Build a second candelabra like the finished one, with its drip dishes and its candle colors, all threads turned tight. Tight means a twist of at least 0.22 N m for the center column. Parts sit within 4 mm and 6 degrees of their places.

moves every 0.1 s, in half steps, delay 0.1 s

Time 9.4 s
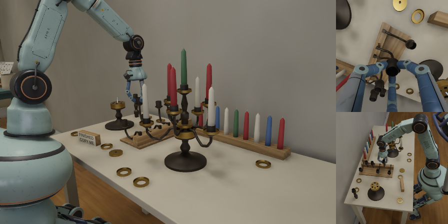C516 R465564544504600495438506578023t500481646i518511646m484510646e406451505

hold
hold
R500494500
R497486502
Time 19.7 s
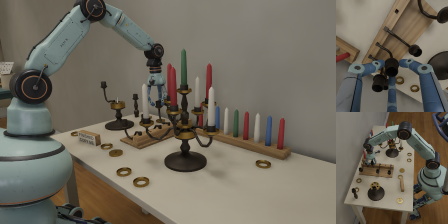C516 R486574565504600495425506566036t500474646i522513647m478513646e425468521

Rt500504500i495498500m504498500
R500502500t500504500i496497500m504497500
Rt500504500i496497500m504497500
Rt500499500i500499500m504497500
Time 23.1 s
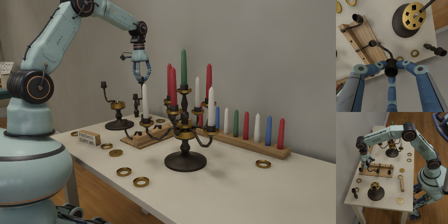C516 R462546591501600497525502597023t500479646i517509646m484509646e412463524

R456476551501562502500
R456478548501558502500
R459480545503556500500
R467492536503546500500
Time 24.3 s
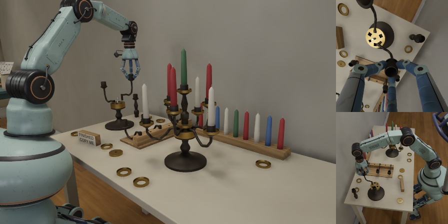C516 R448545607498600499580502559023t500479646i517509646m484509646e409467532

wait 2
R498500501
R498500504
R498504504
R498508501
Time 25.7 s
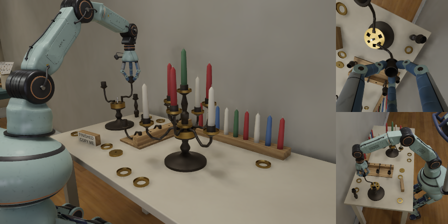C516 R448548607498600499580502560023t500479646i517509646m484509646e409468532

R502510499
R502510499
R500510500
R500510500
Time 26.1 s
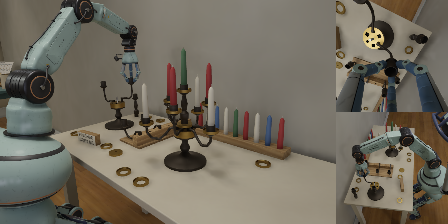C516 R448551607498600499580502559023t500479646i517509646m484509646e409468533

R500508500
R500508500
hold
hold
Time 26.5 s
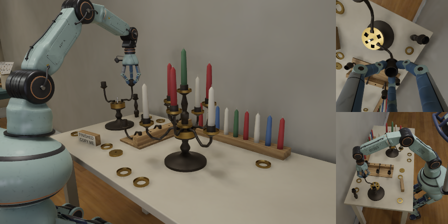C516 R448553607498600499580502559023t500479646i517509646m484509646e409469533

hold
R500500500t500508497i492494496m507495497
Rt500501500i499500500m501500500
Rt500498500i502501500m498501500
Rt500496500i504502500m497502500
Rt500493499i507504499m494504499
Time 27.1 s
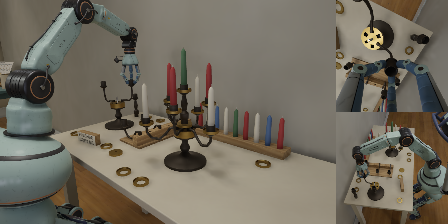C516 R448553607498600499580502559027t500477647i518511647m482510646e409469533

Rt500495500i507504500m493504500
Ri504503500m493504500
Ri502501500m497502500
R500496500t500497500i502501500m497502500
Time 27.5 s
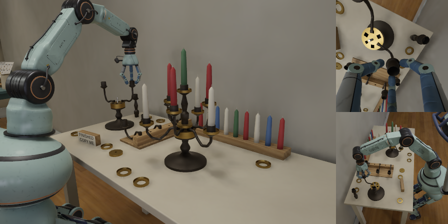C516 R448552607498600499580502559042t500472646i525514647m474515646e409469533

R500488500i502501500
R502476499500502500500m499501501
R503466498500504500500
R508460494500512500500
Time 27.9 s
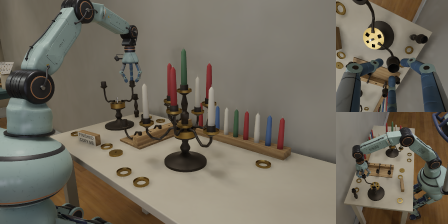C516 R448548607498600499581502558046t500469646i526515647m473516647e409468532

R517464489500522500500
R527478483500534500500
R538494477499548498500
R544506472499558498500
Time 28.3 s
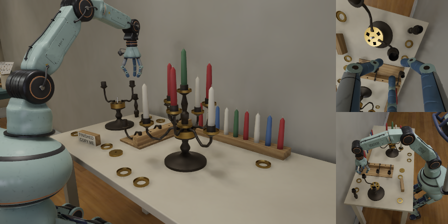C516 R454543603498600499593502536046t500469646i527515647m473516647e411466530

R547514470499560498500
R549516468499562498500
R549516468499562498500
R546516468500562497500
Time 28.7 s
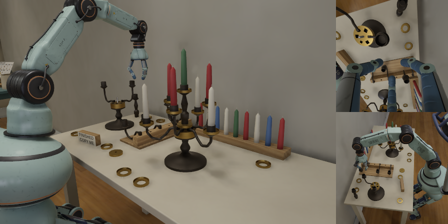C516 R463545597498600499600502496046t500469646i527515647m473516647e414467529

R548518467500562497500
R549516468502562499500
R550516470500564500500
R547516470499564498500
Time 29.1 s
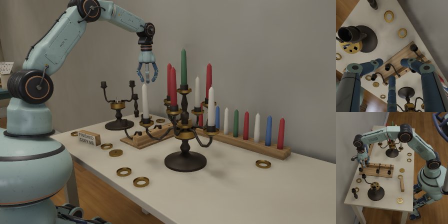C516 R475549589499600500584501445046t500469646i527515647m473516647e419468526

R547518470499562498500
R548518467500562497500
R549516468500562497500
R549516468499562498500
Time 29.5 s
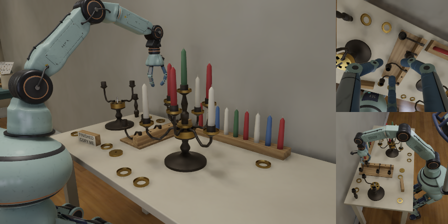C516 R485553583499600500549500413046t500469646i527515647m473516647e424470525

R547518470500560500500
R543522473502556499500
R535530477500548497500
R525534483499534498500
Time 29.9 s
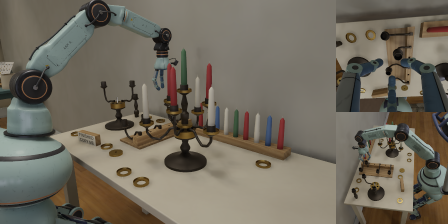C516 R495558577500600500509500400046t500469646i527515647m473516647e430474524

R517536489500522500500
R508532494500512500500
R503522498
R500514500
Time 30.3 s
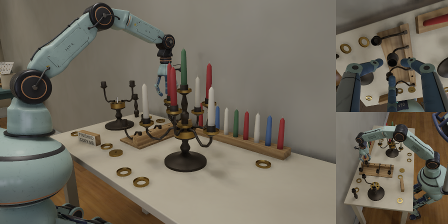C516 R497565575499600500498500400046t500469646i527515647m473516647e432476524

hold
hold
hold
R500504500498500497500
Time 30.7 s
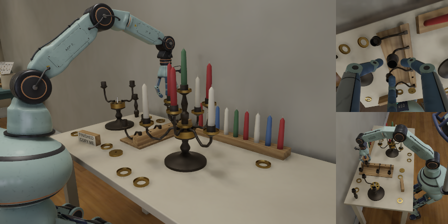C516 R497566575500600500498500400046t500469646i527515647m473516647e432476525

R498510501496500495500
R498518501495498494500
R497526500495498494500
R499530498
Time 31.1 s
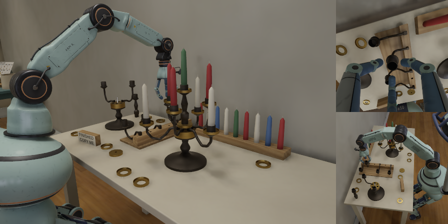C516 R497569575504600497499497400046t500469646i527515647m473516647e431477526

R499528498499500498500
R502522499
R500512500
R500504500
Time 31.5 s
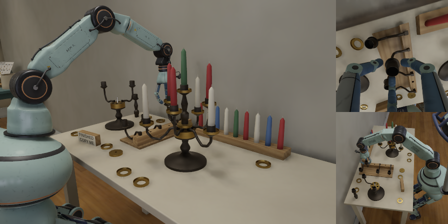C516 R497574575504600496499496400046t500469646i527515647m473516647e432478527

R500502500
Rt500504500i496498500m505497500
hold
Rt500504500i496498500m505497500
Rt500504500i496497500m505497500
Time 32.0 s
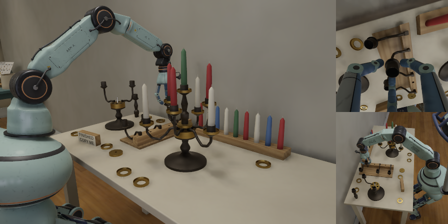C516 R497575575504600496499496400040t500472646i524514647m476514647e432478527

Rt500504500i496497500m505497500
Rt500504500i496497500m505497500
Rt500504500i496498500m505497499
Rt500504500i495498500m505497499
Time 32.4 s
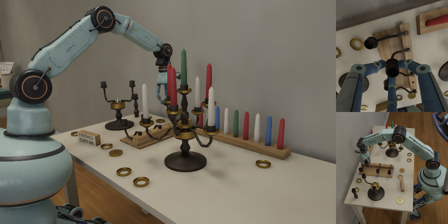C516 R497574575504600496499496400028t500477646i520511647m482511647e432478527

Rt500504501i499500500m501499500
Rt500501500i498499499m502499499
Rt500505498i491495496m508495496
Rt500510495i484491492m515491492
R500498500t500514493i481489489m519489489
R500490500
R498480501i482490490
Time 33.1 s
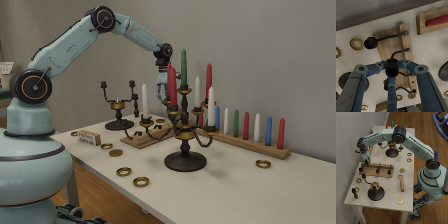C516 R497574575504600496499496400023t500480646i518510646m484509646e432478527

R498466501t500512494m518490490
R498458501
R498462501
R500472500
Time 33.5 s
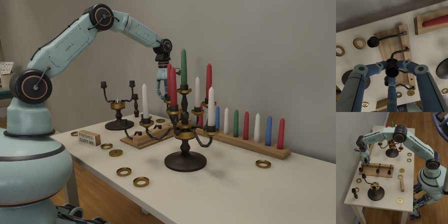C516 R497567575505600496499496400023t500480646i518510646m484509646e430476525

R500484500
R500494500
hold
hold
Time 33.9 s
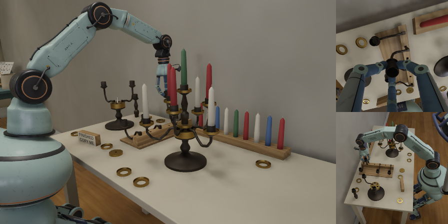C516 R497564575504600496499496400023t500480646i518510646m484509646e430475525

R500494500
R497486500499498498500
R490478500500490500500
R479476499498480501500
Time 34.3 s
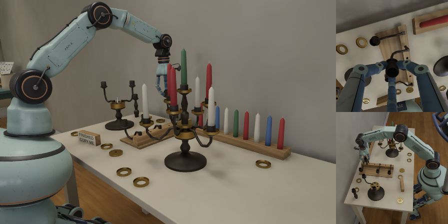C516 R496562575505600496501496400023t500480646i518510646m484509646e429474525

R466472499498466501500
R455470498500456503500
R443472497498446504500
R439476497498440504500
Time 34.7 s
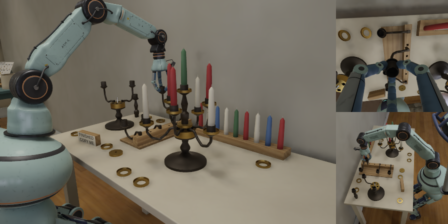C516 R488557575505600497528496404023t500480646i518510646m484509646e422467522

R435478498498436504500
R435478498498436504500
R435478498498436504500
R433478497498436504500
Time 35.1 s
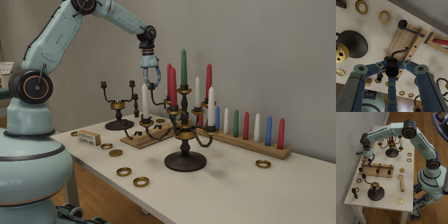C516 R474552574504600498570496428023t500480646i518510646m484509646e413459517

R435478498500436503500
R435478498500436503500
R435478498498436504500
R435478498498436504500
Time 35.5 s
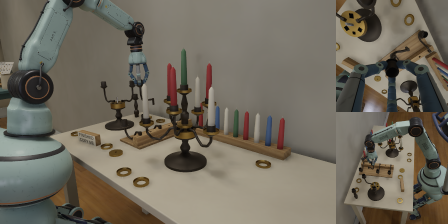C516 R459548574503600499595497469023t500480646i518510646m484509646e404453512

R436478497500436503500
R435480496500436503500
R433480497500436503500
R438480499500438503500
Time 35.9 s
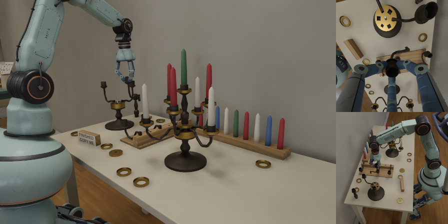C516 R445543573502600500598498517023t500480646i518510646m484509646e397449506

R438480499500438503500
R442484498501442502500
R452496497501454502500
R463506499500464503500
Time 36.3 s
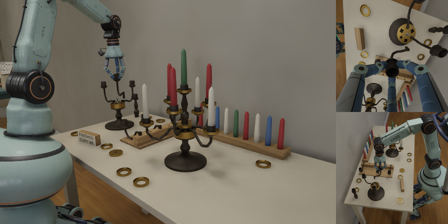C516 R432540573502600501581498559023t500480646i518510646m484509646e392446500

R479514499500478503500
R489520499500490500500i482491491m519491490
R496516501500496500500
R498510501
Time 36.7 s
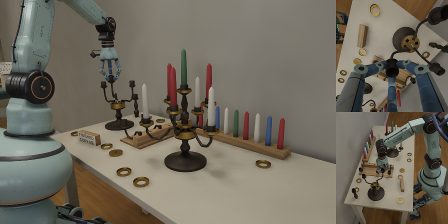C516 R428543573501600501572498570023t500480646i518510646m484509646e392446501

R500506500
hold
hold
hold
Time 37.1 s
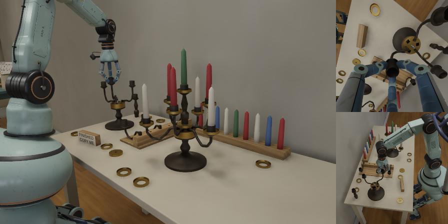C516 R427545573501600501572499570023t500481646i518510647m485510646e392447501

R503500500
R504504502
R504508502
R503510500
R503508500
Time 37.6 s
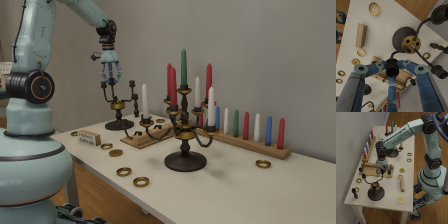C516 R428546573501600501572499570023t500481646i518510647m485510646e393447502

R503506500
R500506500
R496506501
R496504501
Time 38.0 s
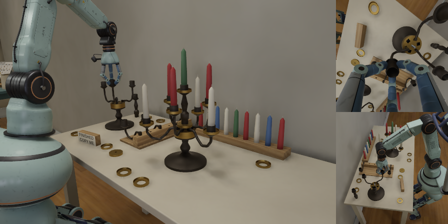C516 R428548573501600501572499570023t500481646i518510647m485510646e393447503

R499506498i481492490m518490490
R500508497
R500508497
R499508498
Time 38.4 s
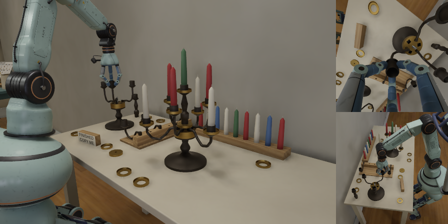C516 R428549573501600501572499570023t500481646i518510646m484509646e393447503

R499510498
R500510500
R500510500
R500510500
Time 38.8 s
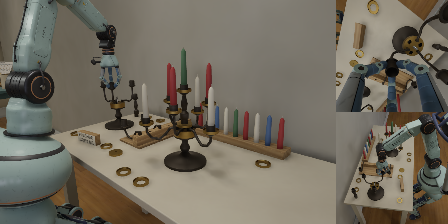C516 R428552573501600501572499570023t500481646i517510646m484509646e394448504

R500508500
R500506500
hold
hold
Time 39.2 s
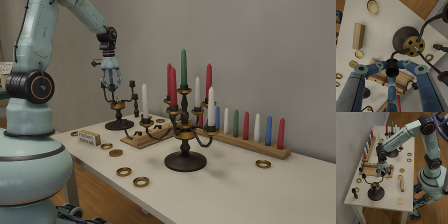C516 R428553573501600501572499570023t500480646i518510647m484509647e394448505

hold
Rt500506498i490495496m510495496
Rt500499500i499500500m501500500
Rt500498500i502501500m498501500
Rt500496500i503502500m497502500
Rt500493500i506503499m492504499
Rt500492500
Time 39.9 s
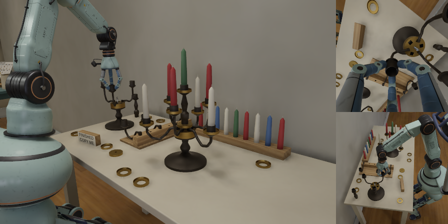C516 R428553573501600501572499570032t500475646i521512647m480511647e394448505

Ri504502500
Rt500499500m498501500
R500496500t500498500i503502500m497502500
R500488500
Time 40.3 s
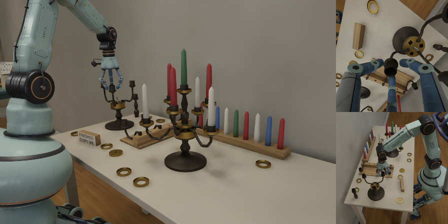C516 R428553573501600501572499570042t500471646i525514647m475514646e394448504

R502476499
R506466498500496500500
R519464495500488500500
R534468491500476500500
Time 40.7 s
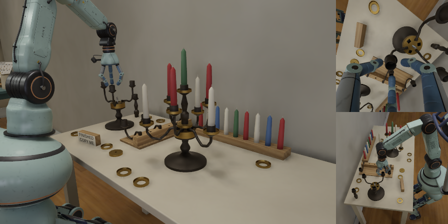C516 R430546572501600502569498573046t500469646i527516646m473515646e393447502

R554482488500464500500
R572502481497452500500
R582518478497442500500
R585528478499438498500
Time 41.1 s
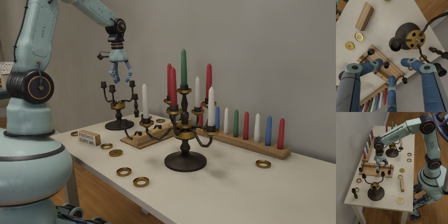C516 R444546569500600501540499592046t500469646i527516646m473516646e397448504

R579540478499436498500
R567552482499436498500
R557566485499436498500
R547580488499436498500
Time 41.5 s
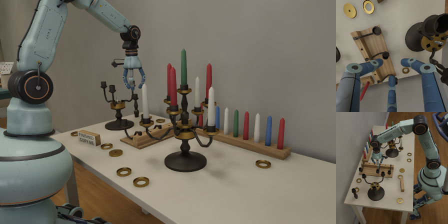C516 R460557564499600501492499600046t500469646i527516646m473516646e406453510

R535586490499442498500
R527586492499452498500
R519576495500464500500
R510564497500476500500
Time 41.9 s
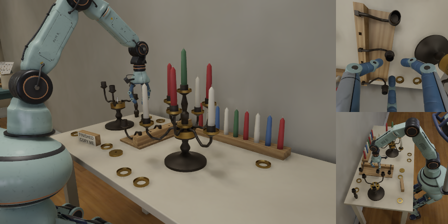C516 R466573563499600500459500591046t500469646i527516646m473516646e413458515

R506546498500488497500
R502530499
R500514500500498500500
R500506500
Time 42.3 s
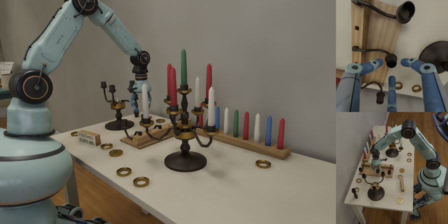C516 R467582562500600500452500588046t500469646i527516646m473516646e418463519

hold
hold
R498504501498502497500
R500510503496502495500
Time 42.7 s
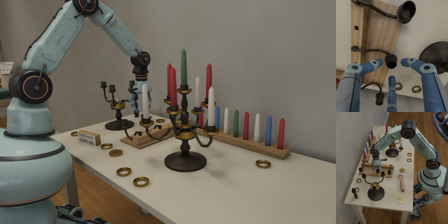C516 R467583562500600499452501588046t500469646i527516646m473516646e418463520

R500516503495502494500
R501522502495502494500
R501526502495500497500
R502526499
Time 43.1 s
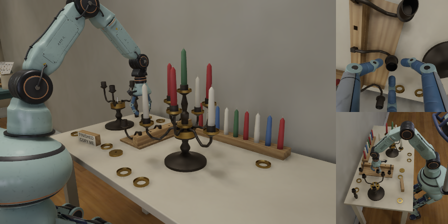C516 R468587563504600495453506588046t500469646i527516646m473516646e419465522

R502520499
R502512499
R500506500
hold
